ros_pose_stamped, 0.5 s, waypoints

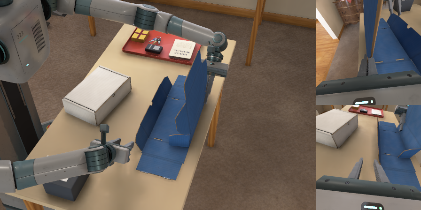R 576 -210 44, 2 79 -61, 100 -2 0, 40. L 800 104 36, -2 -82 -57, -100 2 0, 3. Base. Camera 967 -1016 1106, -22 68 -70, 95 30 -1
right_pose: {position: {x: 0.5764, y: -0.2097, z: 0.0438}, orientation: {x: -0.640, y: -0.631, z: -0.314, w: 0.306}}
right_gripper: {position: 0.0402}
left_pose: {position: {x: 0.7999, y: 0.1036, z: 0.0358}, orientation: {x: 0.623, y: -0.632, z: 0.322, w: 0.330}}
left_gripper: {position: 0.0026}
base: {forward: 0.0000, left: 0.0000, turn_left: 0.000}

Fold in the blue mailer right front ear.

right_pose: {position: {x: 0.6347, y: -0.1298, z: 0.0417}, orientation: {x: -0.641, y: -0.631, z: -0.312, w: 0.305}}
right_gripper: {position: 0.0570}
left_pose: {position: {x: 0.8001, y: 0.1032, z: 0.0338}, orientation: {x: 0.622, y: -0.632, z: 0.325, w: 0.329}}
left_gripper: {position: 0.0008}
base: {forward: 0.0003, left: -0.0003, turn_left: -0.001}
